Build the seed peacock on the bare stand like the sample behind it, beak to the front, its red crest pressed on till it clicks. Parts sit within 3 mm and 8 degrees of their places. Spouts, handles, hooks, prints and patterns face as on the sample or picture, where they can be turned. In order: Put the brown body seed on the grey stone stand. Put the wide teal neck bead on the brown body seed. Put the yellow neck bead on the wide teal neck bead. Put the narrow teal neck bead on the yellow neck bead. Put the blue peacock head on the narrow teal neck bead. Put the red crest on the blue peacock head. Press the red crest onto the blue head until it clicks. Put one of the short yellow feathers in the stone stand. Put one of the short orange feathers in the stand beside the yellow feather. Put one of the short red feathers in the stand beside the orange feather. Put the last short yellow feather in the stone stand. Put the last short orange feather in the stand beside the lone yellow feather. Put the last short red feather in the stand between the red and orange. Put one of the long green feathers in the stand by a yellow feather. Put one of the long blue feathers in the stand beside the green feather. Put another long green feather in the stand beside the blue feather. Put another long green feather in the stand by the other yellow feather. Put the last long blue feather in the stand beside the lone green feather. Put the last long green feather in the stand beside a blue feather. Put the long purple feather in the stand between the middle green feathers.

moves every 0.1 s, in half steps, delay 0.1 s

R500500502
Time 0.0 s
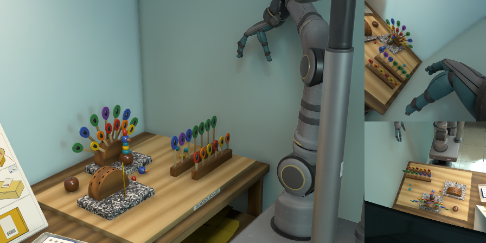C520 R550586620500600500419500559081t513490603i518589604m503590605e579574538

B501505500
B503517500
B506532500
B508545501
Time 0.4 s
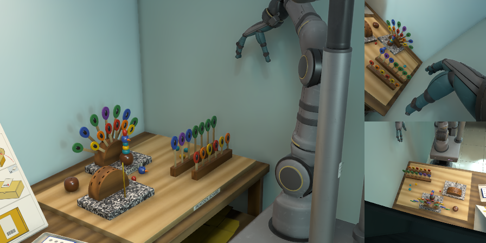C520 R544586614500600500419500559081t513490603i518589604m503590605e574574533

B510552501
B510553501
R498500502 B509548500
B507538500
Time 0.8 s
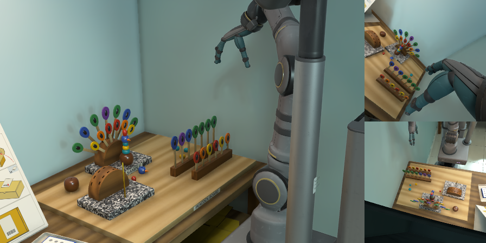C520 R527586598500600500419500558081t513490603i518589604m503590605e558574518

B504523500
hold
hold
hold
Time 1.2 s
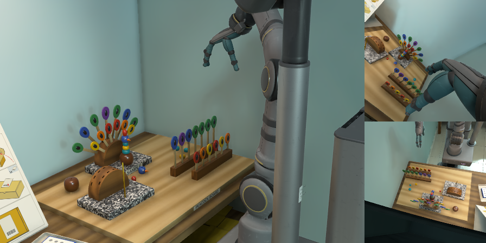C520 R525586596500600500419500558081t513490603i518589604m503590605e553574514

hold
hold
hold
hold
R488504502500502500500t500504501i500496501m500496500
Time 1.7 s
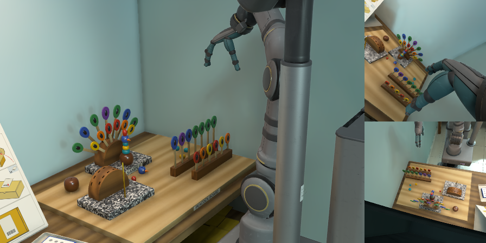C520 R525586596500600500419500558081t513490603i518589604m503590605e554574514

R473512504498506502500m500495500
R451524505495512503500t500504501i500495501m500495500
R431534504493518505500t500506500i500495500m500495500
R409544501493524507500t500504500i500497500m500499500
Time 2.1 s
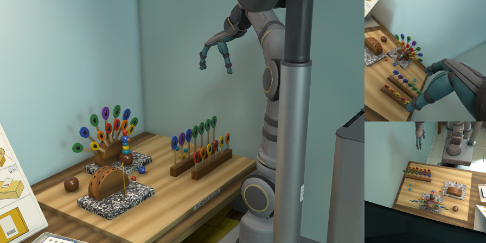C520 R517590597498600498423500564076t513495605i518583606m503584605e553574513

R395552497491528509500t500509501i500495501m500497500
R390558490490532511500t500501500i500499500
R391560484490534511500t500508501i500495501m500497500
R394560477492536511500t500517500i500489500m500494500
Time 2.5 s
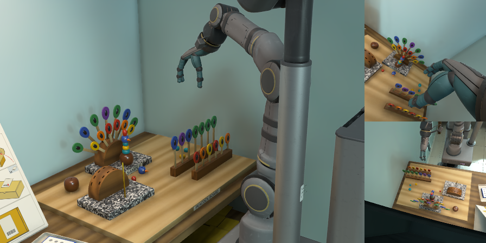C520 R497600595491599493437500578067t513501605i518579606m503581605e553574512

R395562473492536513500t500498499i500501499m500499500
R397564469492534513500t500493499
R398566465492534515500
R400566463494534515500
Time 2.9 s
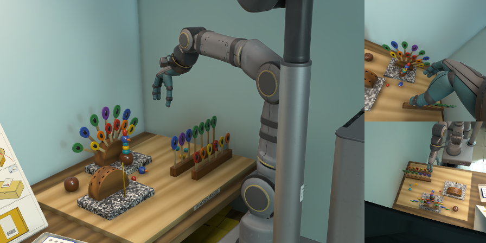C520 R477612590482598491456500590067t513500605i518579605m503580605e550574512

R402568462494536515500i500501500
R404570462496536516500
R404572462496536516500
R404572466496534516500
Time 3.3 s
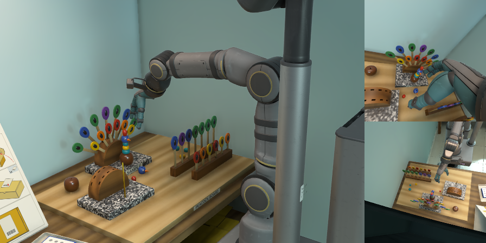C520 R457627582470595494480500598069t513498604i518580605m503580605e544574514

R404574468498534516500
R403576474498534516500
R404578478500534516500
R405578488500530514500
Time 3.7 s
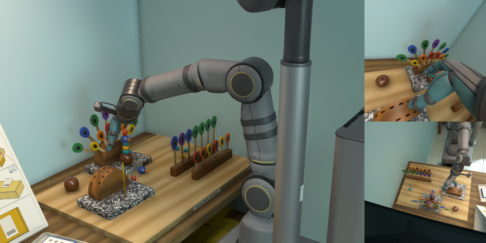C520 R441639578462592499498500600069t513498604i518580605m503580605e531576521

R406578496500524512500
R413572504
R426562509499508504500
R446544512
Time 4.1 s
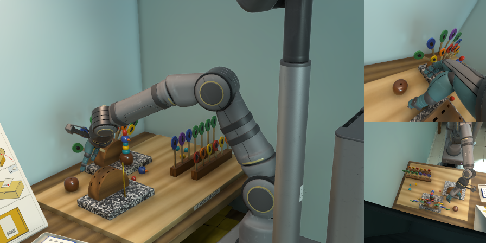C520 R424653577458591504509500600069t513498604i518580605m503580605e514584527

R464530511
R483514508
R493504503502500502500
hold
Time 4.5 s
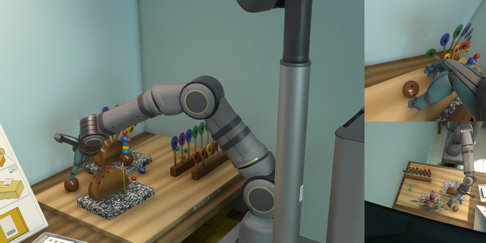C520 R419657579457590504510500600069t513498604i518580605m503580605e509588528

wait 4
R502498502
hold
hold
R502500502
hold
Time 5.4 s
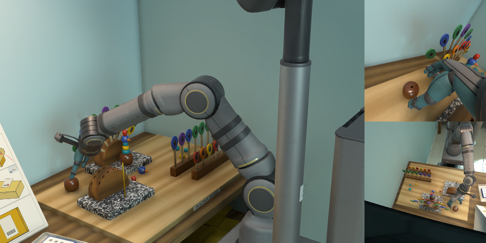C520 R419657579457590505510500600069t513498604i518580605m503580605e509588528

hold
R498504502t500503500i500496500m500497500
R494510501t500505500i500494500m500495500
R488522500t500505500i500494500m500495500
R484532500t500505500i500495500m500495500
R482538501t500505500m500498500
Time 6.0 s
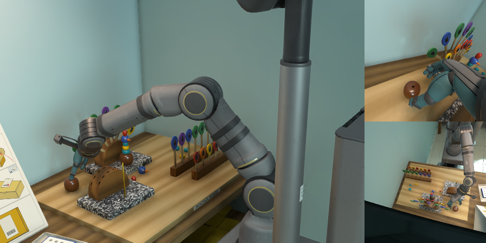C520 R417660579457590504510500600058t513503604i518574605m504575605e507590528

R484536502t500515500i500490500m500495500
R488530502t500503500i500498500m500499500
R492522501t500498500i500502500m500499500
R494510501i500505500
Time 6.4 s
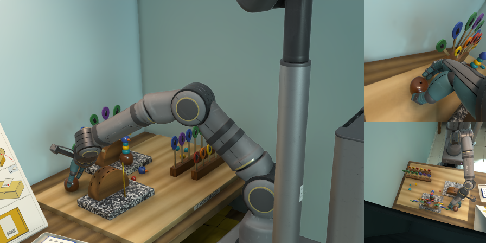C520 R415666579457590505510500600046t513512605i518568605m504572605e503593529

hold
hold
hold
Rt500506500i500494500m500494500
Rt500510500i500489500m500490500
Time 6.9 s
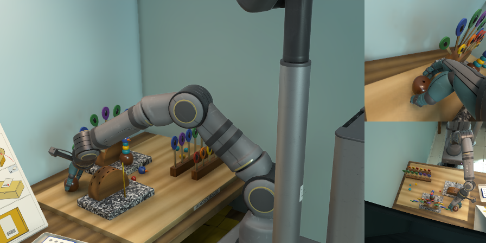C520 R414667579457590505510500600049t513508605i518570605m504570605e503593529

Rt500504500i500497500m500499500
Ri500499500m500499500
Rt500499500i500499500m500499500
Rt500504500i500496500m500496500
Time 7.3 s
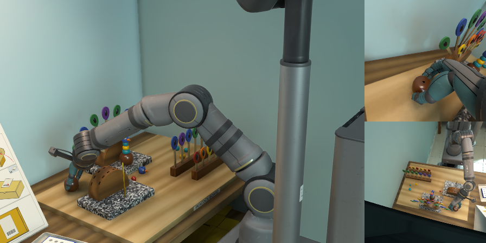C520 R414667579457590505510500600042t513511605i518566605m504566605e503593529

Rt500509499i500493499m500495499
Rt500501500i500497500m500496500
Rt500503500m500499500
Rt501508499i500496500m500498500
hold
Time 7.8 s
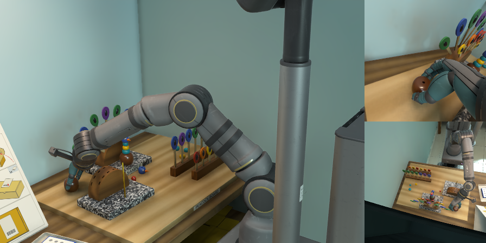C520 R414667579457590505510500600039t513513605i518564605m504564606e503593529

Rt501510499i500494499m500496499
Rt500509499
hold
hold
